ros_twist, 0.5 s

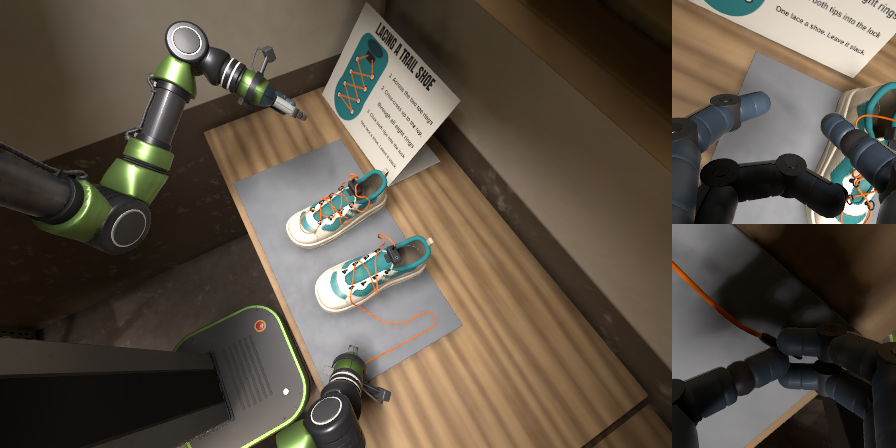R 371 -165 30, 0 0 -100, -70 -71 0, 0, tips 0 -6 128, 12 5 131, -12 3 129. L 519 398 241, 62 -2 -78, 26 -94 23, 14, tips 0 34 146, 12 -17 147, -12 22 98. Base. Camera 361 -136 800, 19 37 -91, 89 -45 0

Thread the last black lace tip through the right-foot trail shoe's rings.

right_twist: {linear: {x: -0.005, y: 0.001, z: 0.030}, angular: {x: 0.00, y: 0.00, z: 0.00}}
right_gripper: {position: 0.000}
right_thumb: {thumb_x: 0.000, thumb_y: 0.000, thumb_z: 0.000}
right_index: {index_x: 0.000, index_y: 0.000, index_z: 0.000}
right_middle: {middle_x: 0.000, middle_y: 0.000, middle_z: 0.000}
left_twist: {linear: {x: 0.000, y: 0.000, z: 0.000}, angular: {x: 0.00, y: 0.00, z: 0.00}}
left_gripper: {position: 0.015}
left_thumb: {thumb_x: 0.000, thumb_y: 0.000, thumb_z: 0.000}
left_index: {index_x: 0.000, index_y: 0.000, index_z: 0.000}
left_middle: {middle_x: 0.000, middle_y: 0.000, middle_z: 0.000}
cmd_vel: {linear: {x: 0.000, y: 0.000}, angular: {z: 0.000}}
